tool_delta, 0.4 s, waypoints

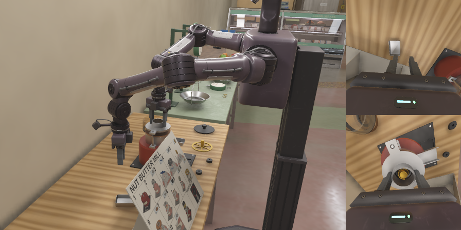R -51 577 1343, 0 100 0, 86 0 -50, 59. L -180 606 1046, 0 100 0, 1 0 100, 30. Base. Camera 780, 1 37 93, 100 -3 0

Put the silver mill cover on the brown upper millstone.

R501500512500500500490 L500500500 B500500500
